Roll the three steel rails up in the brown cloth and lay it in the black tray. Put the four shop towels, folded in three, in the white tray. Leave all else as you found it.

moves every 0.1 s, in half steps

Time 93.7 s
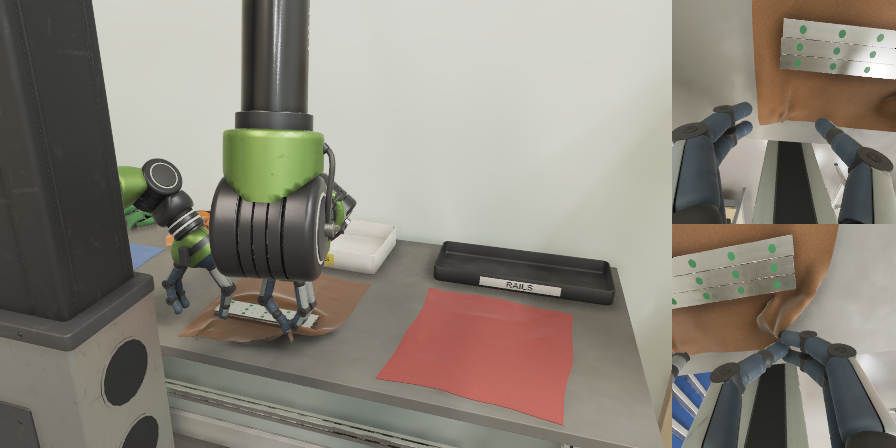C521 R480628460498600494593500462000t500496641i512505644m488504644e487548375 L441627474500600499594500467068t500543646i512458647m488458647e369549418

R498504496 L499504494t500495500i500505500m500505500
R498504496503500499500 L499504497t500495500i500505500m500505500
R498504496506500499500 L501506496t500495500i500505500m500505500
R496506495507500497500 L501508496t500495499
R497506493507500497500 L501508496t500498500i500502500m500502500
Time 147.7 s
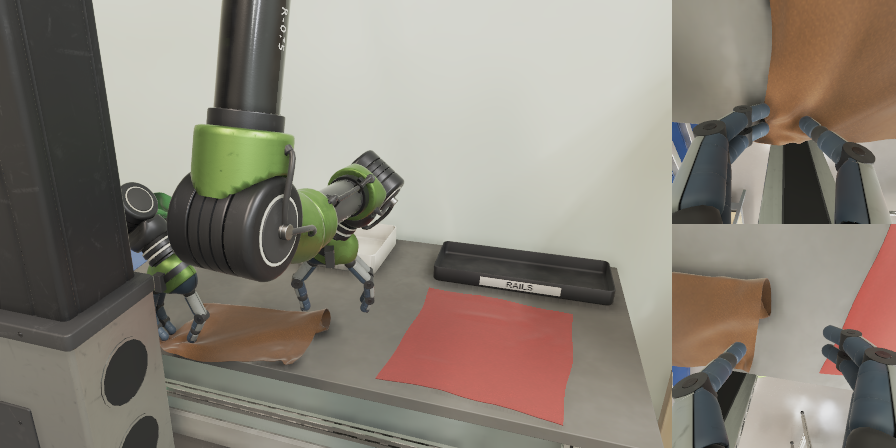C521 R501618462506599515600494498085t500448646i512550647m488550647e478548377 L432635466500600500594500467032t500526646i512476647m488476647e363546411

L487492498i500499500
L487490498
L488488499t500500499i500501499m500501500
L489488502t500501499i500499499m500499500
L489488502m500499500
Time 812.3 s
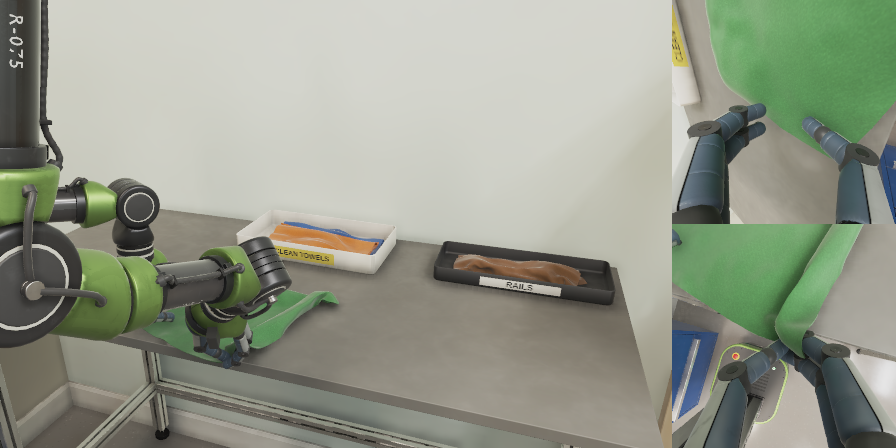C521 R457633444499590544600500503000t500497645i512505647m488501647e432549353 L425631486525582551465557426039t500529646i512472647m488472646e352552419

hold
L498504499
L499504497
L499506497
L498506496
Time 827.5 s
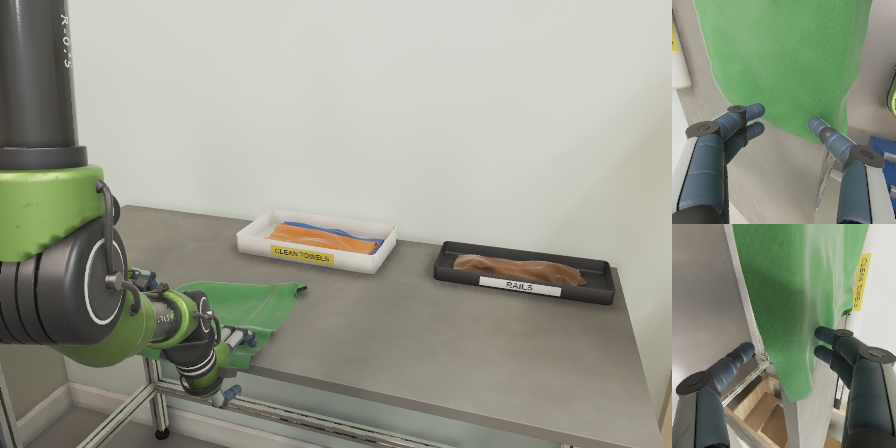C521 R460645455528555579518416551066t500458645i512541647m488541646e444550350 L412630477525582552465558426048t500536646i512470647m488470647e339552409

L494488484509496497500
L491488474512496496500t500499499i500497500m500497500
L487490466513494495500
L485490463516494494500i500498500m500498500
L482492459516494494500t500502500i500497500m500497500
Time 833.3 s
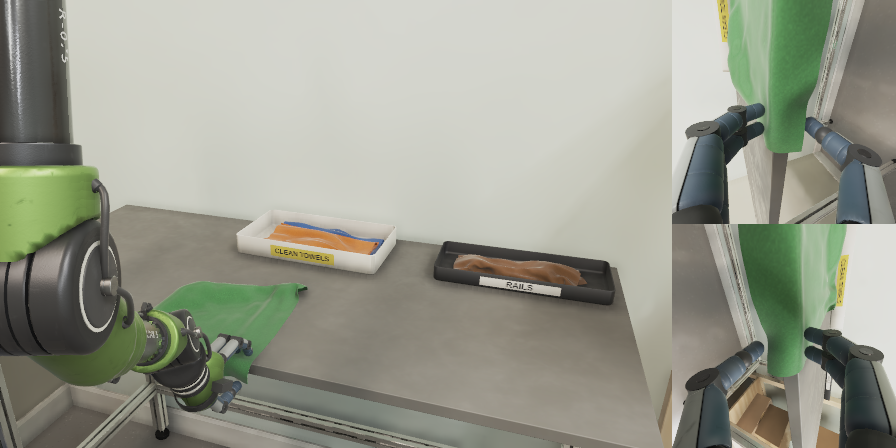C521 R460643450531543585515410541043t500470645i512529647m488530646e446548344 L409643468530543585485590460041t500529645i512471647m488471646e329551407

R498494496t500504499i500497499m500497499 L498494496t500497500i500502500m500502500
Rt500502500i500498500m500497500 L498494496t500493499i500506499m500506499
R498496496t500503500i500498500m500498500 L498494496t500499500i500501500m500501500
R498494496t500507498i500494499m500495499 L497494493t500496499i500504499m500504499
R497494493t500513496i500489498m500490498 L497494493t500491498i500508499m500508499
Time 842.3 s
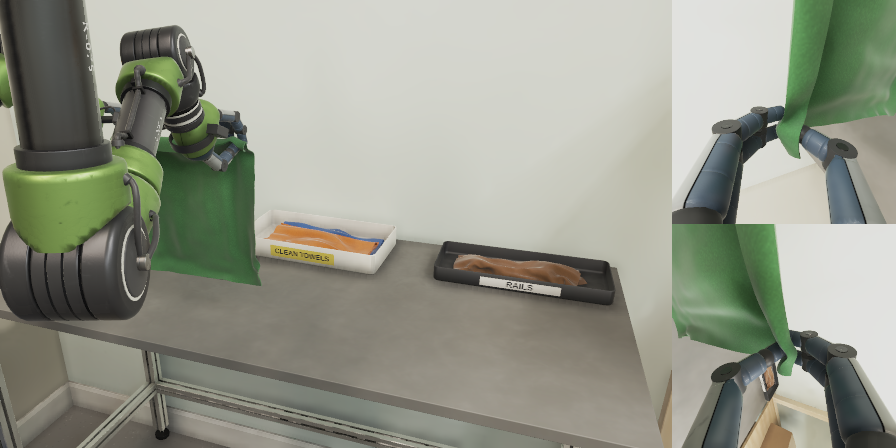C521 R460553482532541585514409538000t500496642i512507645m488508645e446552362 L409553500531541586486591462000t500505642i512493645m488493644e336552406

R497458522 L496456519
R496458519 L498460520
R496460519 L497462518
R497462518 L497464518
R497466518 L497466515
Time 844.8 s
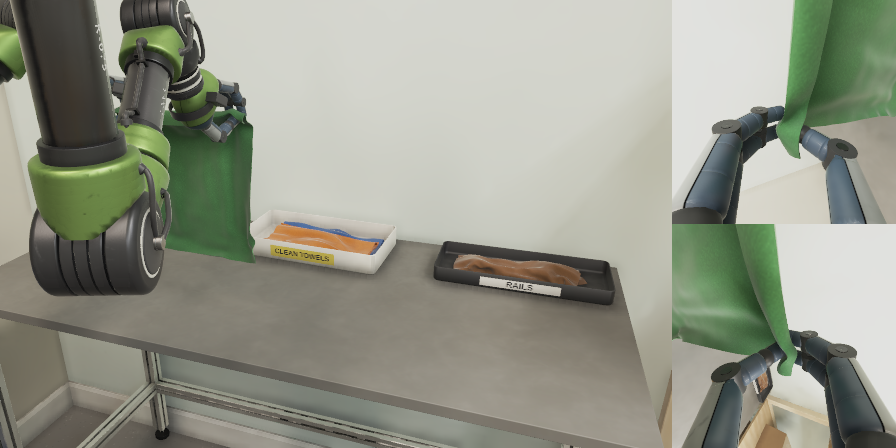C521 R459544487532541585514409538000t500496642i512507645m488508645e445552375 L408543506531541586486591462000t500505642i512493645m488493644e343552413

hold
hold
B501500500
B506498500
B514495499
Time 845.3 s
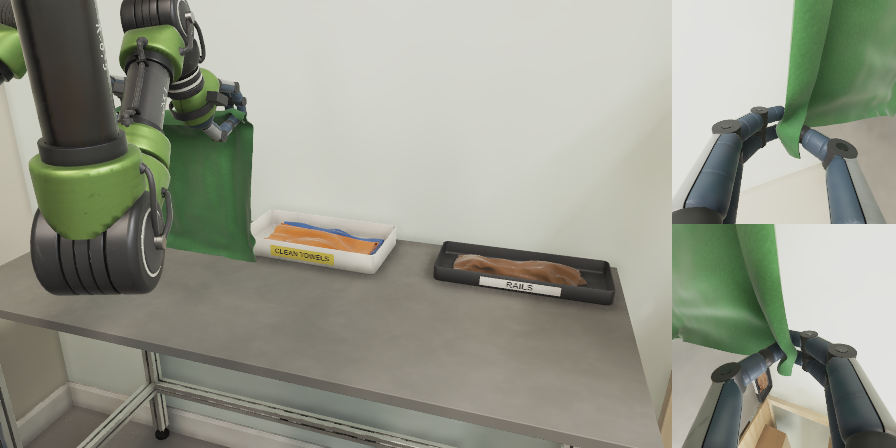C521 R459543488532541586514409538000t500496642i512507645m488508645e446552375 L409543507531541586486591462000t500505642i512493645m488493644e344552414

B524492498
B533489497
B541486497
B547484497
B552482496
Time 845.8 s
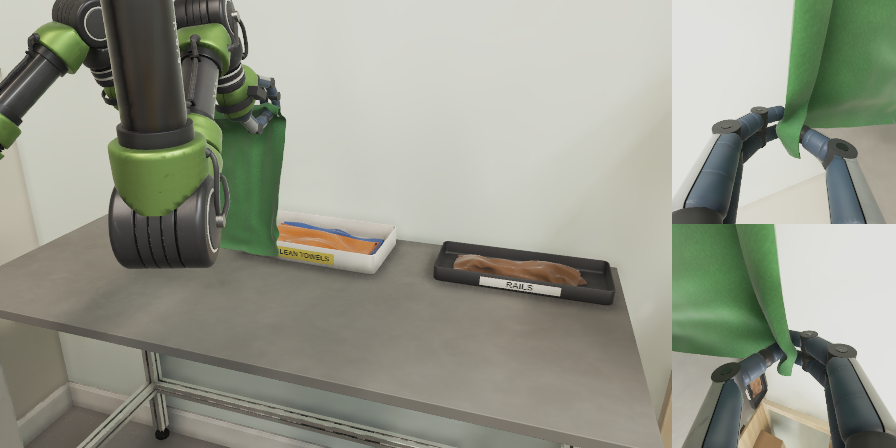C521 R474543504533541585515409538000t500496642i512507645m488508645e458552389 L424543523532541585485591462000t500505642i512493645m488493644e356552429

B556481496
B559480495
B560480495
B559480495
B557481496
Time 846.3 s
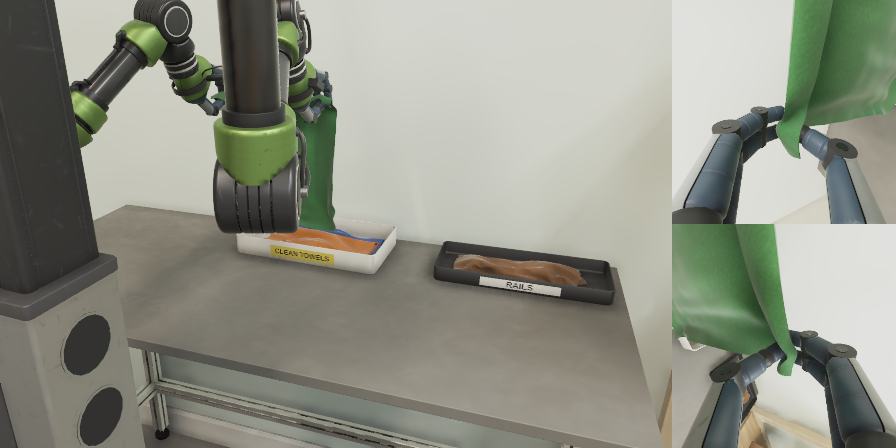C521 R497544528534541585515409538000t500496642i512507645m488508645e478552413 L447544548534541585485591462000t500505642i512493645m488493644e378552454

B554482496
B549483497
B542485497
B534488497
B526492498
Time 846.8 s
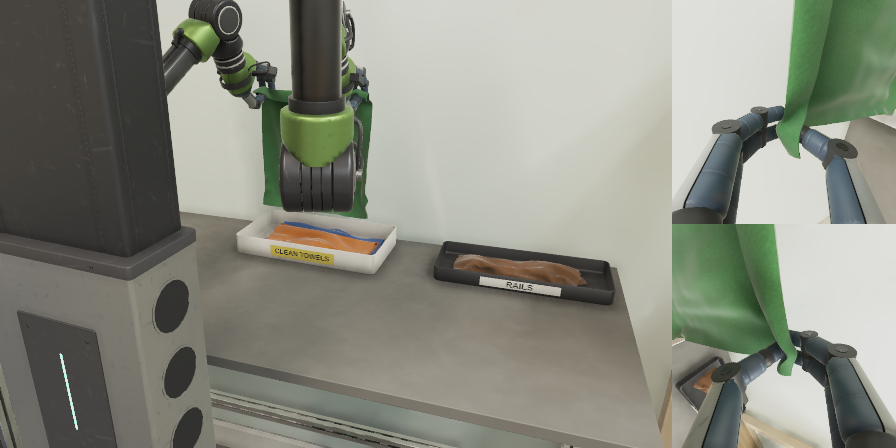C521 R515544545535541584516409538000t500496642i512507645m488508645e495552431 L465544566534541584484591462000t500505642i512493645m488493644e394552474

L495496494501500498500 B518494499
hold
hold
hold
hold
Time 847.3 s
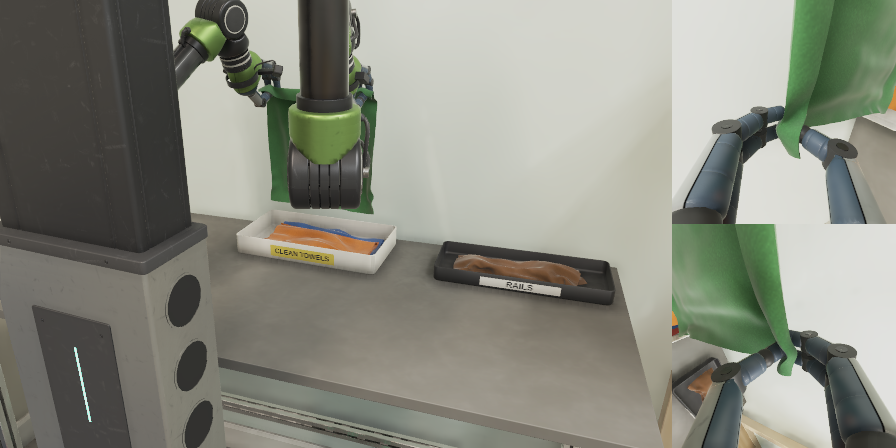C521 R516543547535541584516409538000t500496642i512507645m488508645e498552435 L466543567535540585485591463000t500505642i512493645m488493644e397552477

hold
hold
hold
hold
hold
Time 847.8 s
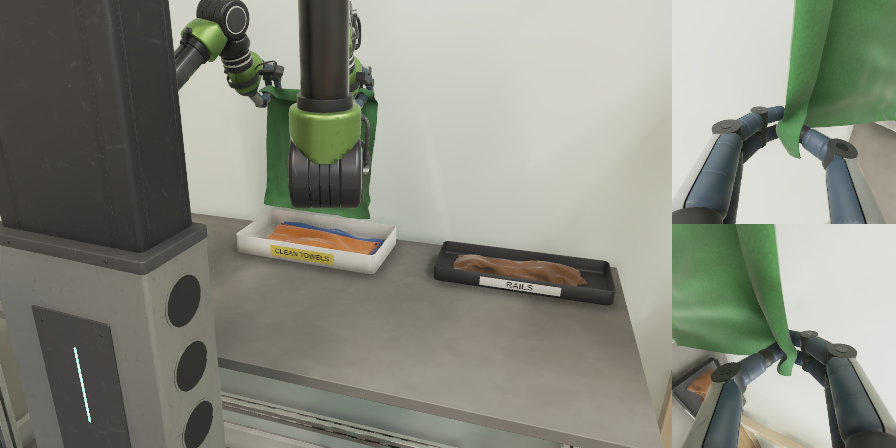C521 R517544548535541584516409538000t500496642i512507645m488508645e498552435 L467543568535541584485591462000t500505642i512493645m488493644e398552478

hold
hold
hold
hold
hold
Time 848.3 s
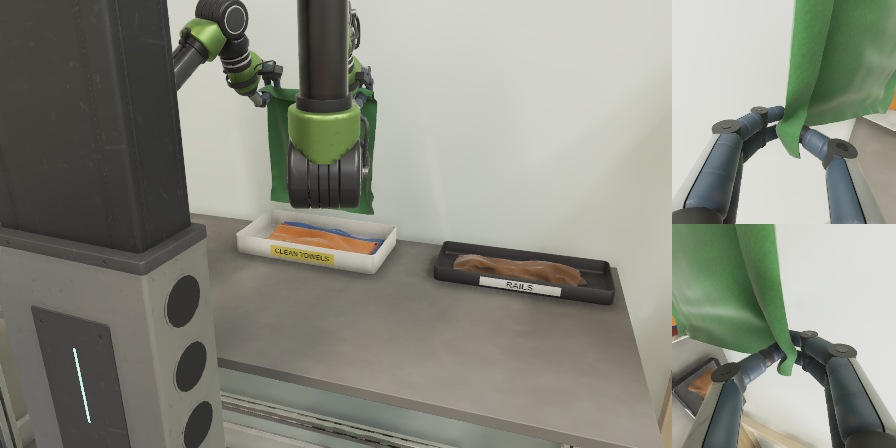C521 R516544547535541584516409538000t500496642i512507645m488508645e498552435 L466543568535541585485591462000t500505642i512493645m488493644e398552477

hold
hold
hold
hold
hold
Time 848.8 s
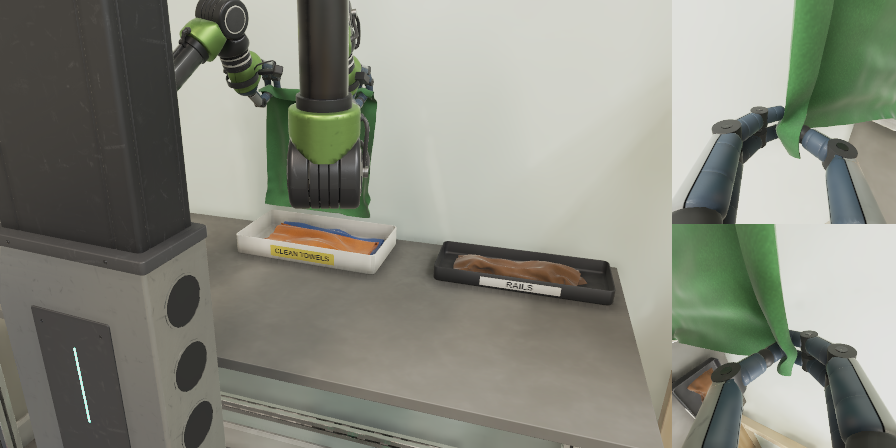C521 R516543547535541584516409538000t500496642i512507645m488508645e498552435 L466543568535541585485591463000t500505642i512493645m488493644e398552477

hold
hold
hold
hold
hold
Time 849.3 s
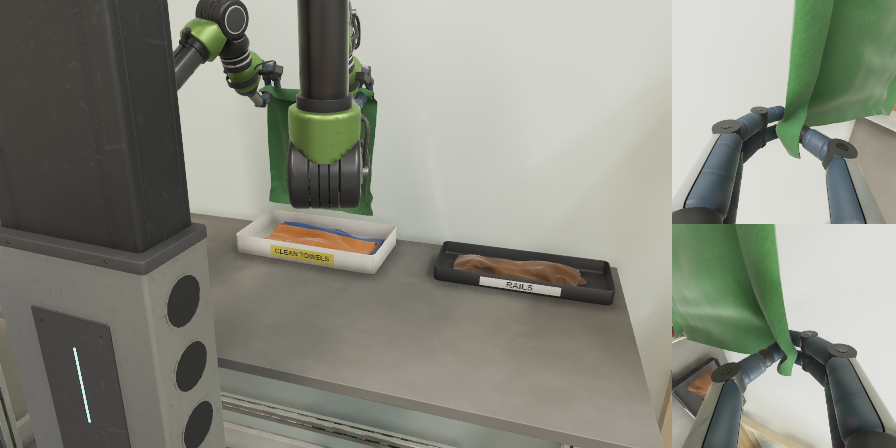C521 R516544547535541584516409538000t500496642i512507645m488508645e498552435 L466543568535541585485591462000t500505642i512493645m488493644e398552477

hold
hold
hold
hold
hold
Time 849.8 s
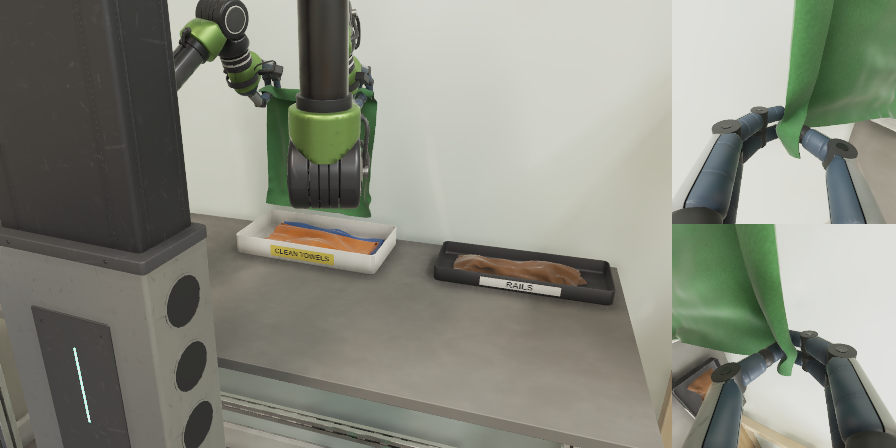C521 R516544547535541584516409538000t500496642i512507645m488508645e498552435 L466543568535541585485591462000t500505642i512493645m488493644e398552477

hold
hold
hold
hold
hold
hold
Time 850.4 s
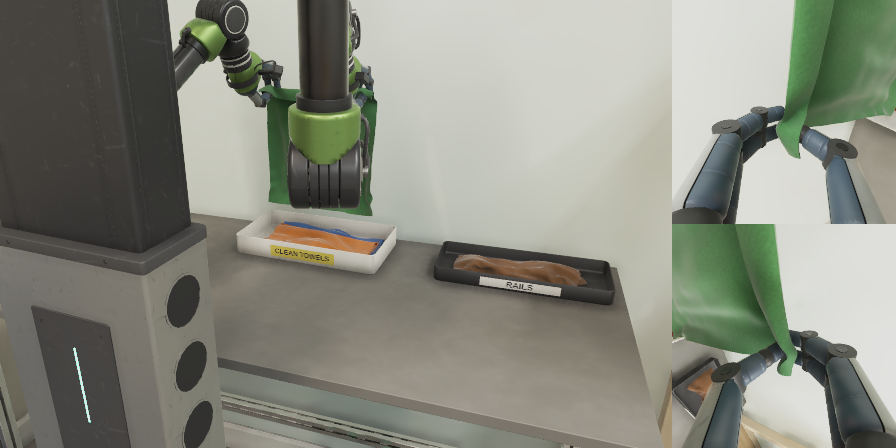C521 R516544547535541584516409538000t500496642i512507645m488508645e498552435 L466543568535541585485591462000t500505642i512493645m488493644e398552477

R499500504 L501500503
R502500511 L502500511
R503500517 L503500517
R505502521 L504502522
R506502523 L506504523499500502500
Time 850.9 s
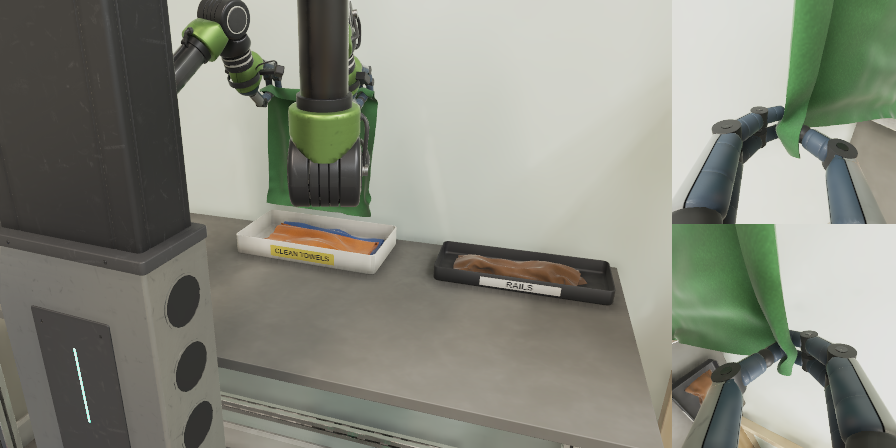C521 R517544550535541584516409538000t500496642i512507645m488508645e498552437 L467544570535541585485591462000t500505642i512493645m488493644e399552479

R505504525499500502500 L505504525
R505506525 L505506525
R506506526 L506506526498500499500
R507508525 L506508526
R507510525 L507510525
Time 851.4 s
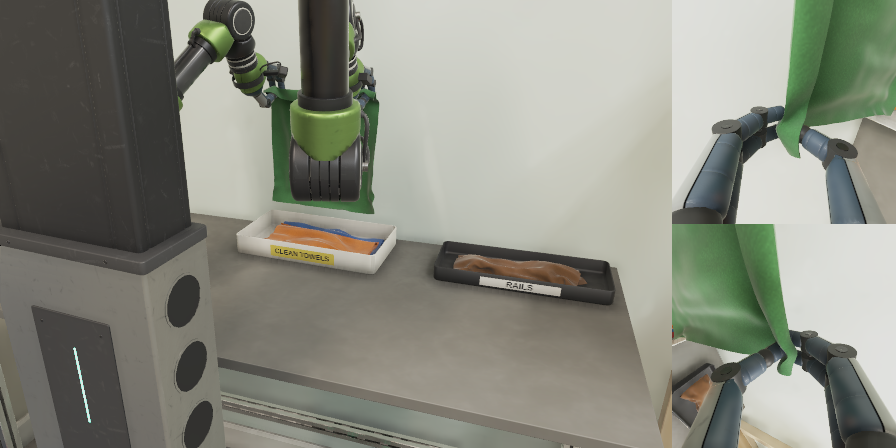C521 R518545555535542584517409538000t500496642i512507645m488508645e498552442 L468545575535542584484591461000t500505642i512493645m488493644e402552482

R507510525498500499500 L507510525499500502500
R507512525497500501500 L507512525
R508514523 L507514525496500502500
R508518523496500502500 L508518523
R510520521 L510520521
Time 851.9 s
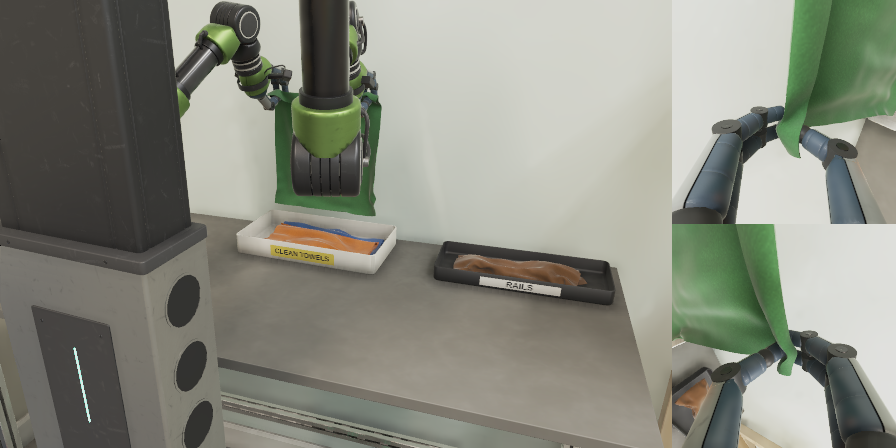C521 R520548560535543583517410540000t500496642i512507645m488508645e499552446 L470548581534543583483590460000t500505642i512493645m488493644e404552485

R508522520 L510522521497500501500
R507522517497500501500 L509524518497500501500
R506522516 L507524517
R505522513497500501500 L506522512497500501500
R505524511 L503522509
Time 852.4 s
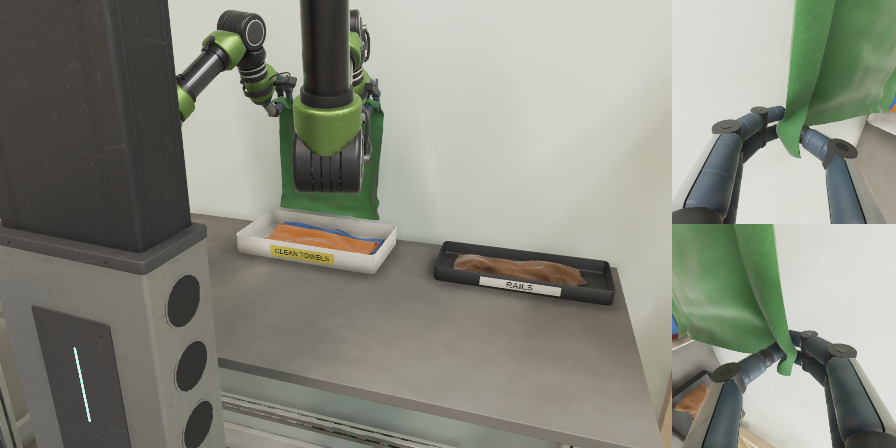C521 R521552564535545582517411541000t500496642i512507645m488508645e499551448 L472553585534545583483589458000t500505642i512493645m488493644e406551487

R504522508499500502500 L503520507497500501500
R504522505499500502500 L503522507
R502520504 L502520504499500502500
R501520503497500501500 L502520504
R501518503 L502518501499500502500
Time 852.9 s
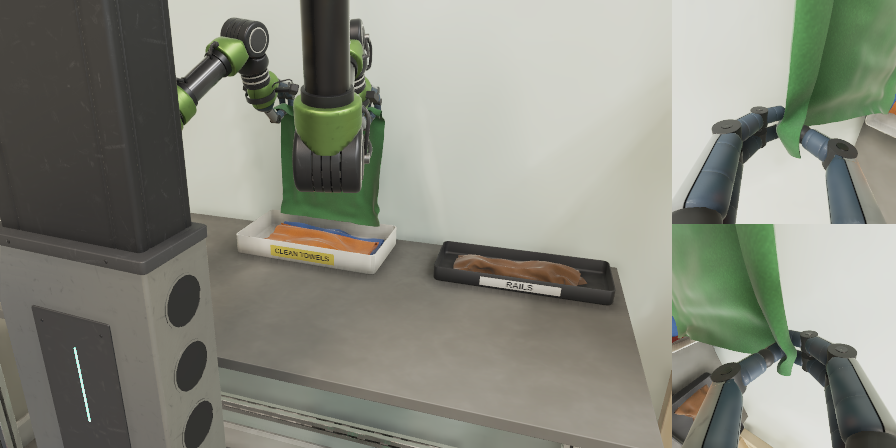C521 R522557565534546582518411542000t500496642i512507645m488508645e499551449 L472557586534546582483589457000t500505642i512493645m488493644e406551488

R500516500 L500516500
hold
R499506497
L499502497
hold
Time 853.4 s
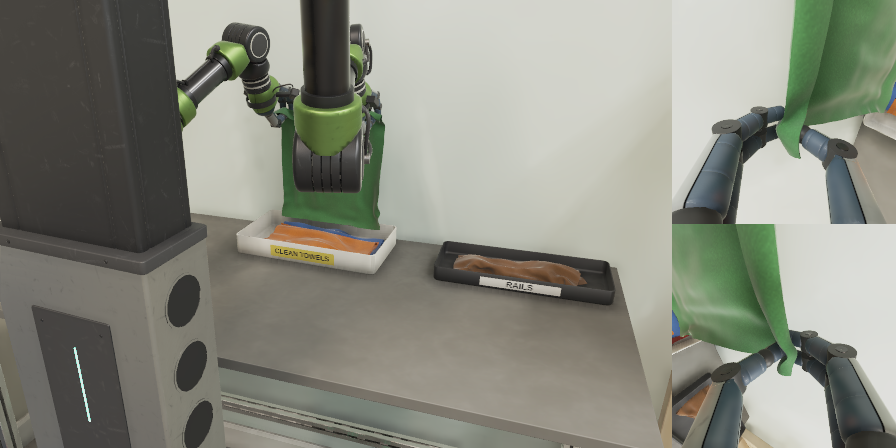C521 R522559566534547581518412543000t500496642i512507645m488508645e499551449 L472559587534547582482588457000t500505642i512493645m488493644e406551487

hold
hold
hold
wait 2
R499498497 L498496496
hold
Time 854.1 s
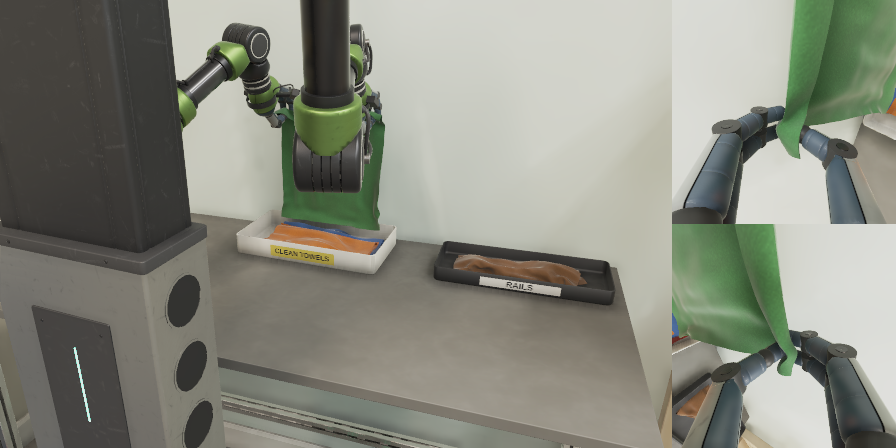C521 R522559566534547581518412543000t500496642i512507645m488508645e499551449 L472559587534547582482588457000t500505642i512493645m488493644e406551487

hold
hold
hold
R497504498499500502500 L498506499
R497508498 L498512499497502501500
R497514498 L497518501
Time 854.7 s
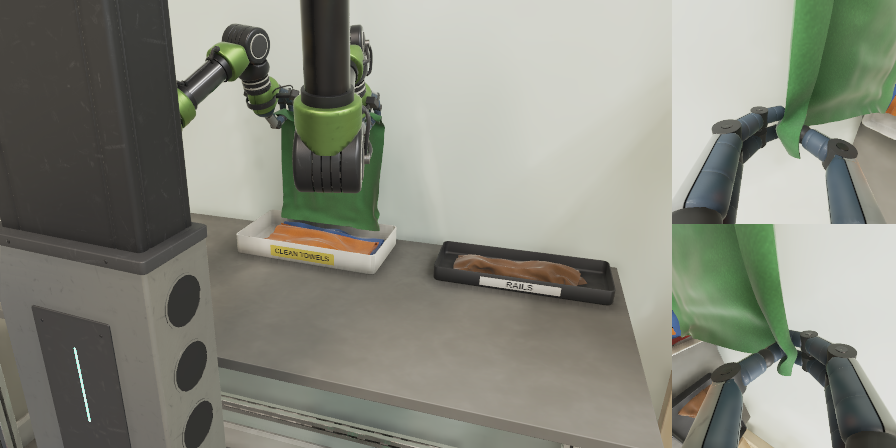C521 R522560566534547581519412544000t500496642i512507645m488508645e499551449 L472560586534547581482588456000t500505642i512493645m488493644e406551487

R497516498497498501500 L496518499
R497516498 L496518499499500502500
R495514497497498501500 L497516498499500502500
R495514494 L496516495497500501500
R492512490498500503500 L496514492497500501500
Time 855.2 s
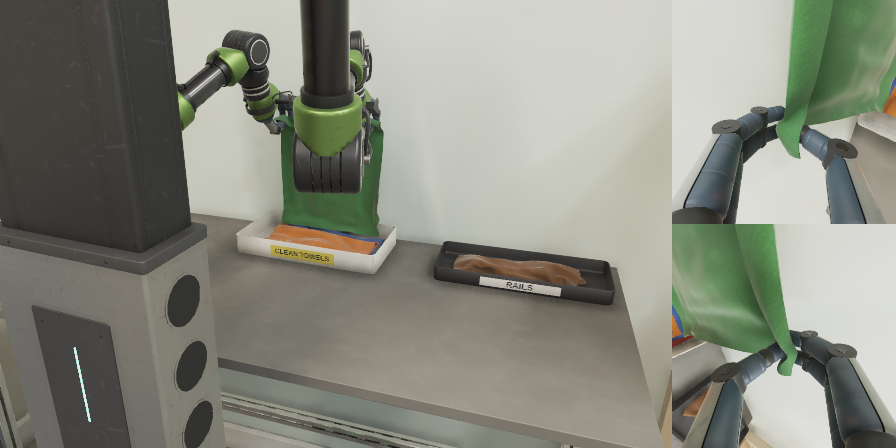C521 R521563565533549581518413545000t500496642i512507645m488508645e499551448 L472564586534549581481587455000t500505642i512493645m488493644e405551487

R491512484 L493512485497500501500
R492510480496500502500 L491510482497500501500
R491510474 L490510476496500502500
R489508473494500501500 L489510473495500504500
R489508470493500503500 L488510472493500503500
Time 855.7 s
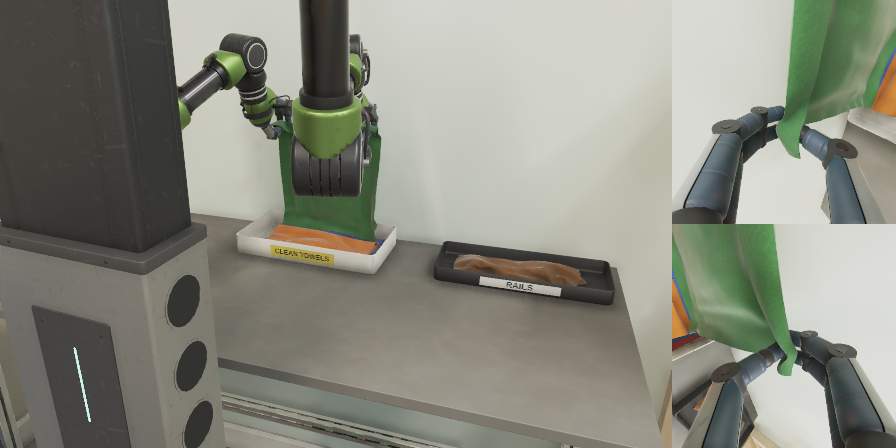C521 R520566562533551580520414547000t500496642i512507645m488508645e499552445 L470566583533551579480586453000t500505642i512493645m488493644e403552485

R487508469493500503500 L487508469493500503500
R487510469493500503500 L487510469493500503500
R487512469493500503500 L487512469493500503500
R487514469 L487514469493500503500
R487516469495500504500 L487516469
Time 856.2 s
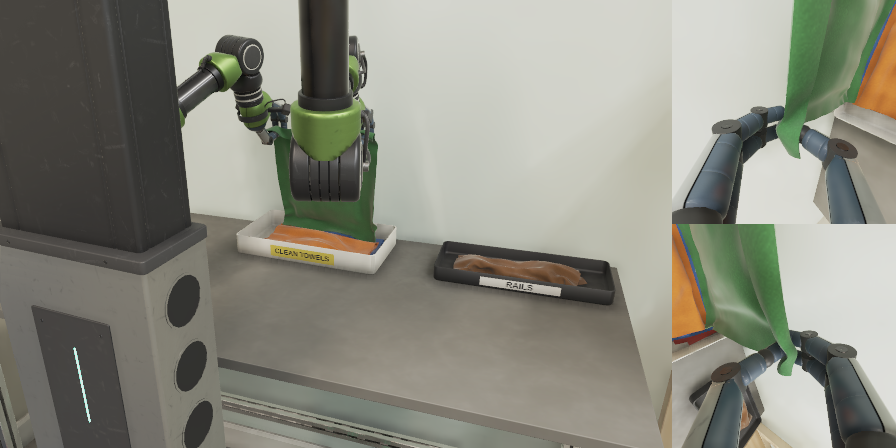C521 R518568556532555577521417551000t500496642i512507645m488507645e499552441 L468569577532555577479583449000t500505642i512493645m488493644e401552482

R488518472496500502500 L487518469496500502500
R488520472496500502500 L487520469496500502500
R489520473494500501500 L488520472496500502500
R488522475 L488522475496500502500
R488522475496500502500 L488524475496500502500
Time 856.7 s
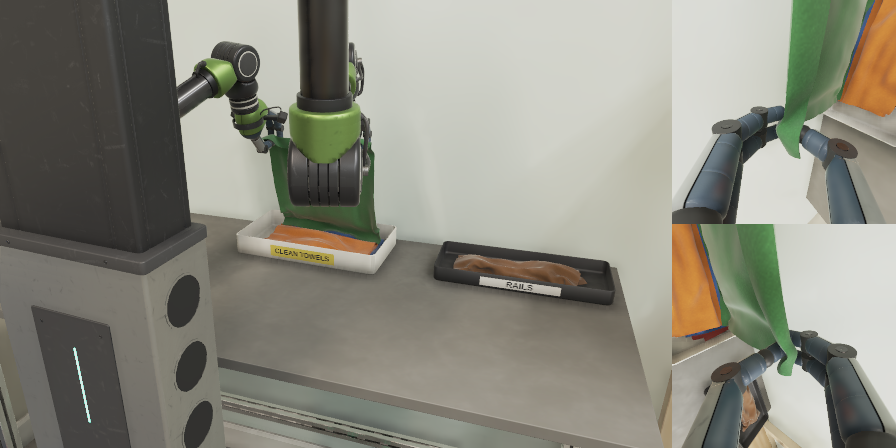C521 R516572552531558576522418553000t500496642i512507645m488507645e498552437 L466572573532557576478582447000t500505642i512493645m488493644e398552478

R490524476496500502500 L490524476496500502500
R492524477496500502500 L490524476494500501500
R492524477496500502500 L492526477
R492524480 L492524480496500502500
R491524482496500502500 L493524483496500502500
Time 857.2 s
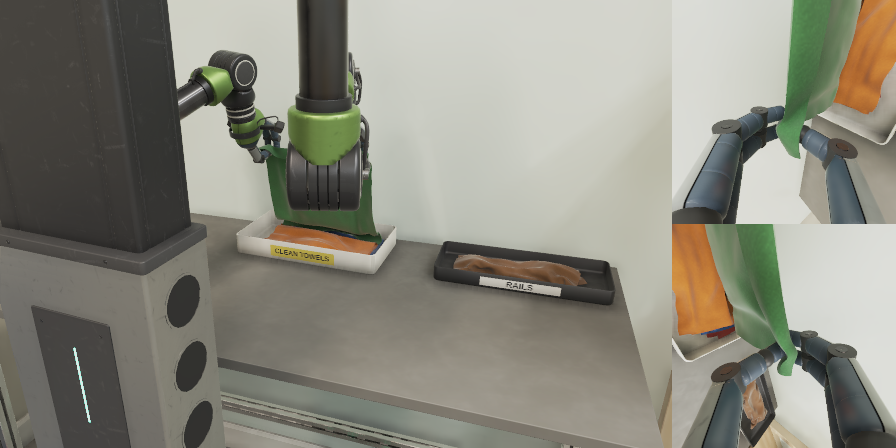C521 R514577547530560574523420555000t500496642i512507645m488507645e498552433 L464577568531560574477580445000t500505642i512493645m488493644e395552475

R494522484 L493522483
R493520485496500502500 L493522485496500502500
R495520487 L493520485
R495518487496500502500 L495518487497500501500
R495518489 L495516489497500501500
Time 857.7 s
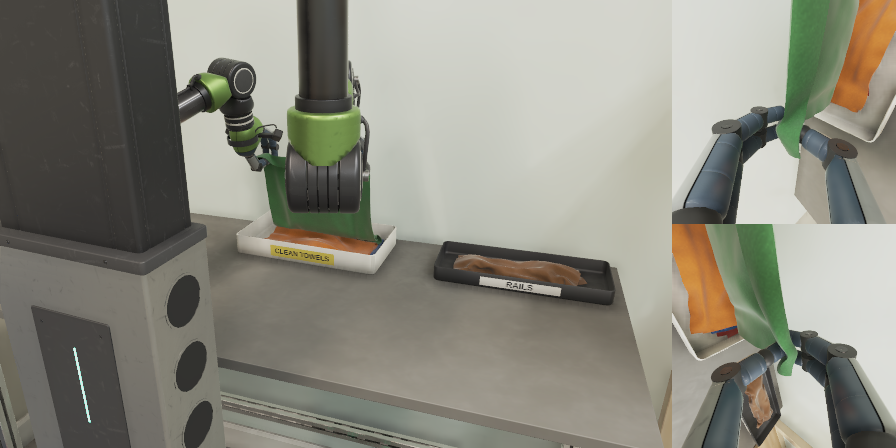C521 R513581545529562573524422557000t500496642i512507645m488507645e498552430 L463582566530562572476578443000t500505642i512493645m488493644e394552473

R495514489497500501500 L495514489497500501500
R496510492497500501500
hold
L499502497
hold
hold
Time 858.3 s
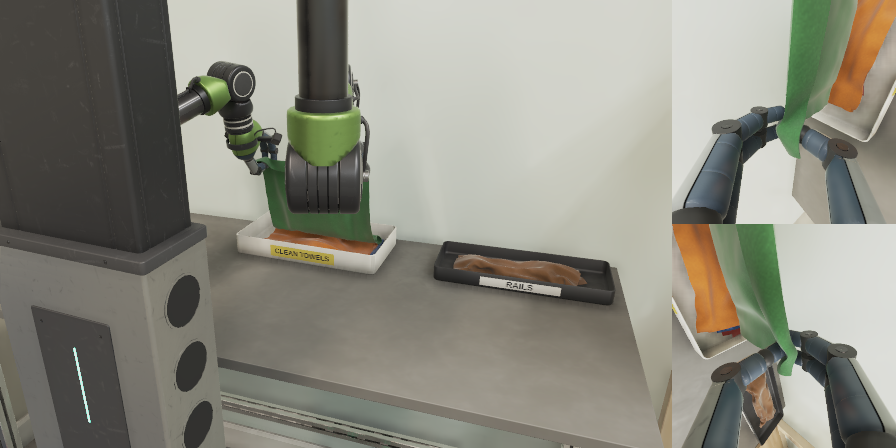C521 R512583544529563572525423558000t500496642i512507645m488507645e498552430 L463584565530563572476578442000t500505642i512493645m488493644e393552473

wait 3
R497498493 L497498493
R495498489501500498500 L494498488
R494498484 L493498483
R493496483 L491496482
R492496480503500499500 L490496479
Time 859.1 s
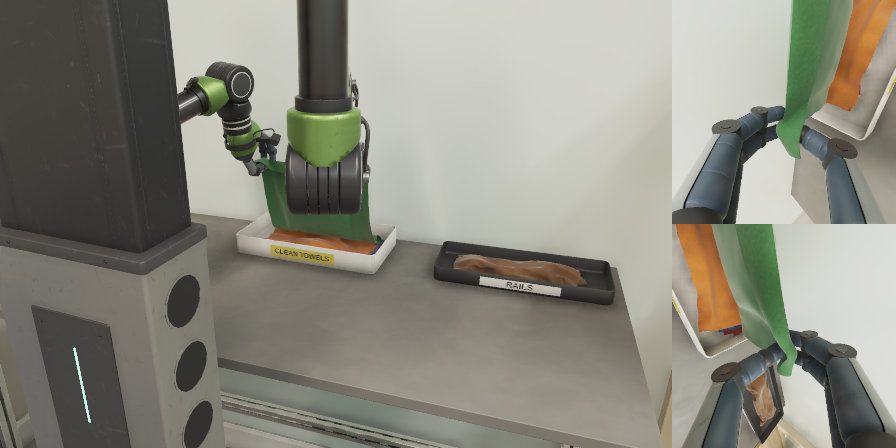C521 R512583542530563572524422558000t500496642i512507645m488507645e498552428 L462584563530563572476578442000t500505642i512493645m488493644e392552471

R492496477 L490496479503500499500
R490496476503500499500 L490496476
R490496476 L490496476
R490496476502500497500 L490494476
R490496476 L490494476501500498500
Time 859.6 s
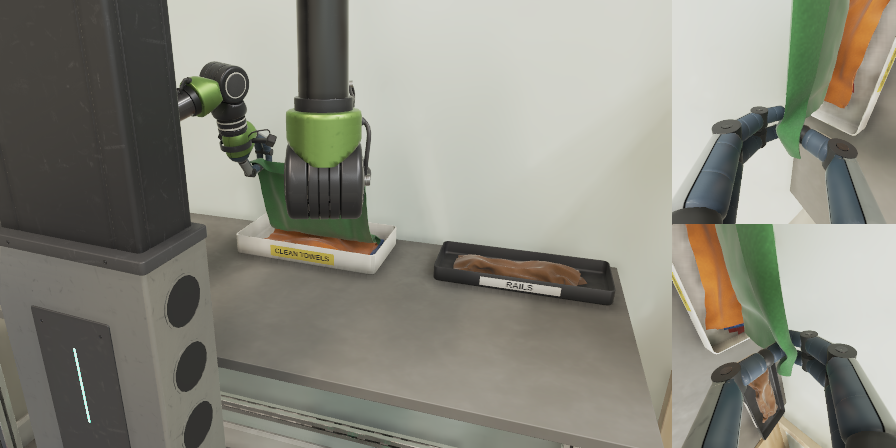C521 R510582538530562573524421557000t500496642i512507645m488507645e498552423 L460583559530562572476578443000t500505642i512493645m488493644e389552468

R490494476 L488494475
R490494476503500499500 L490494476503500499500
R490494476 L490494476503500499500
R492494477 L492494477503500499500
R492494480 L492494480
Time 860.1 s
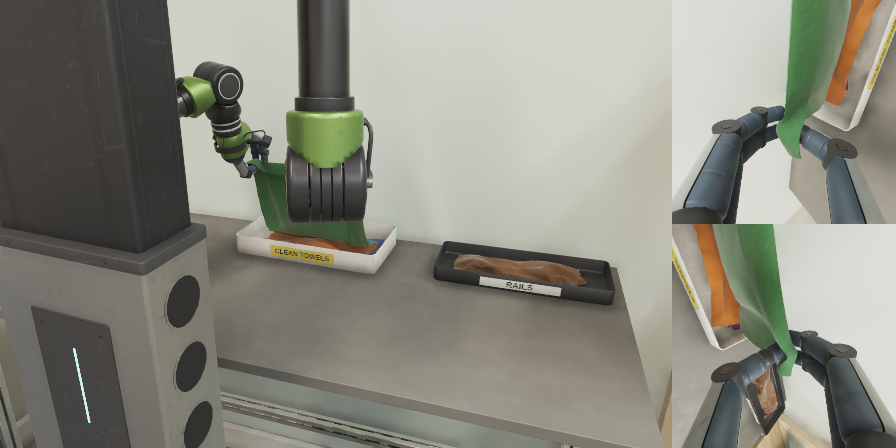C521 R508581534530561574523420556000t500496642i512507645m488507645e499551419 L458582555530561573476579444000t500505642i512493645m488493644e385551465

R493494483 L493494483
hold
L496498492
hold
hold
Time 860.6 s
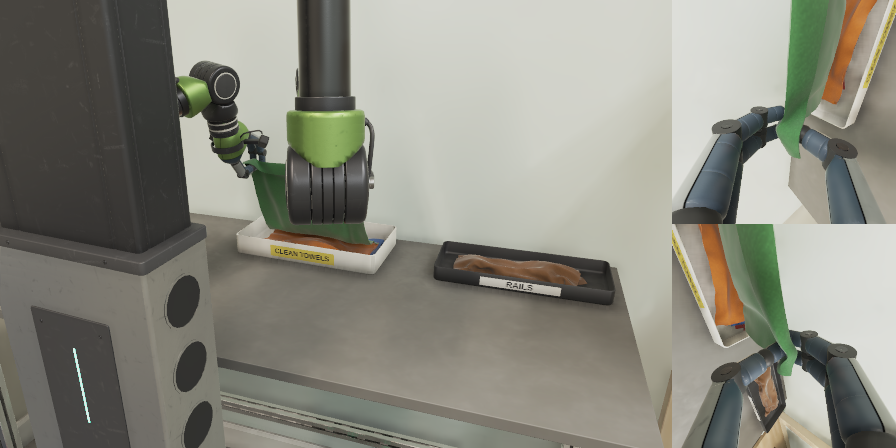C521 R508581532530561574523420556000t500496642i512507645m488507645e499551417 L458582553531561573476579444000t500505642i512493645m488493644e383551464

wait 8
R500502500500502500500 L502502504
R502506504500504500500 L504504508500502500500
R503510507 L507506515
R503512509499504502500 L507508517498504499500
R504514512497504501500 L507512517497504501500
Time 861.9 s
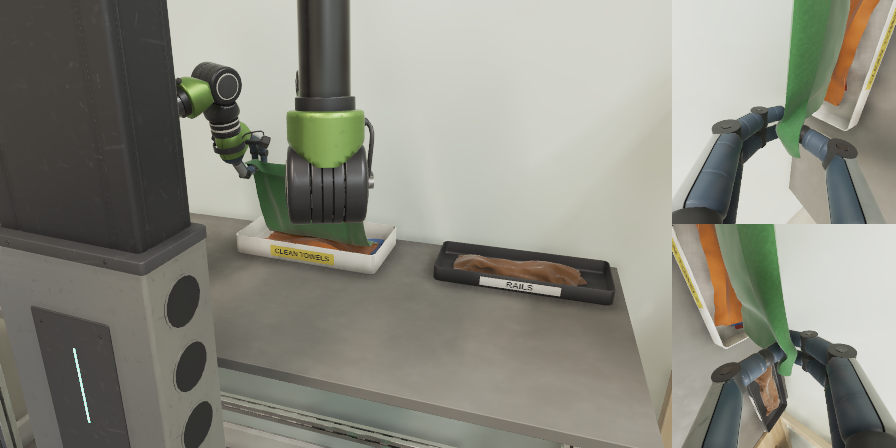C521 R508582533532561573524421556000t500496642i512507645m488507645e499551418 L458582555531561573476579444000t500505642i512493645m488493644e385551465

R505516513497506501500 L507512517497504501500
R505516513497506501500 L508512520499504502500
R505518513497506501500 L508514520499504502500
R505518513496504502500 L508516520497504501500
R506518516 L509518518497504501500
